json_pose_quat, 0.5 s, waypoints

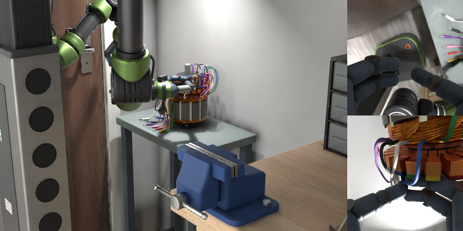R 498 118 169, 99 16 1, -16 99 1, 0, tips 0 -7 127, 12 9 131, -12 5 131. L 333 272 209, -17 8 -98, 86 -47 -19, 13, tips 0 16 130, 12 -14 131, -12 -14 131. Base. Camera -618 -1354 672, 55 77 -32, 81 -59 -1
{"right": {"position": [0.498, 0.118, 0.169], "rotation": [0.709, -0.052, 0.701, 0.059], "gripper": 0.000, "thumb": [0.000, -0.007, 0.127], "index": [0.012, 0.009, 0.131], "middle": [-0.012, 0.005, 0.131]}, "left": {"position": [0.333, 0.272, 0.209], "rotation": [0.080, -0.855, -0.510, 0.055], "gripper": 0.013, "thumb": [0.000, 0.016, 0.130], "index": [0.012, -0.014, 0.131], "middle": [-0.012, -0.014, 0.131]}, "base": [0.000, 0.000, 0.000]}

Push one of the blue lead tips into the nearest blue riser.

{"right": {"position": [0.497, 0.119, 0.170], "rotation": [0.709, -0.054, 0.702, 0.051], "gripper": 0.005, "thumb": [0.000, -0.015, 0.128], "index": [0.012, 0.014, 0.130], "middle": [-0.012, 0.014, 0.130]}, "left": {"position": [0.334, 0.273, 0.209], "rotation": [0.081, -0.856, -0.507, 0.056], "index": [0.012, -0.015, 0.131], "middle": [-0.012, -0.015, 0.131]}, "base": [-0.001, 0.000, 0.000]}
